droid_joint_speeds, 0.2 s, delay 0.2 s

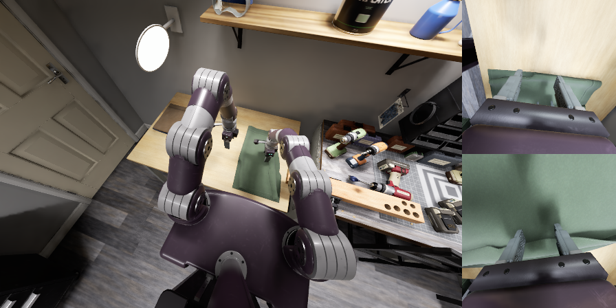R joints -18 88 5 48 1 39 92, 547 -25 819, -1 1 -100, 96 27 -1, 60. L joints 2 43 18 94 0 25 -92, 471 204 974, 0 0 -100, 100 1 0, 65. Torso joints 848. Base. Head 20 60. Camera 7 24 1707, 46 17 -87, 35 -94 0

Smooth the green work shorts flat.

[0.13, -0.01, 0.02, 0.01, 0.00, -0.02, -0.13, 0.36, 0.00, 0.00, 0.00, 0.00, 0.00, 0.00, 0.00, 0.31, 0.000, 0.000, 0.000, 0.00, 0.00, 0.00]
